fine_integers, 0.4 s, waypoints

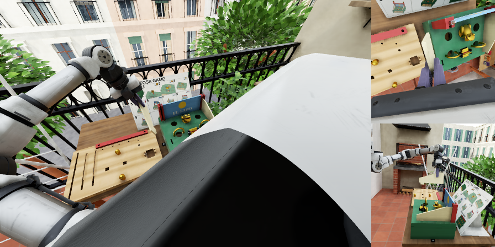R 686 -218 287, -13 -33 -94, -34 -87 35, 5. Base. Camera 228 -55 638, 49 -47 -73, -69 -72 0
68602,-21804,28724,27408,-5145,-964,509,0,0,0

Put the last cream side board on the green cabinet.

66474,-27907,30708,26715,-5020,-1086,10,7,3,1
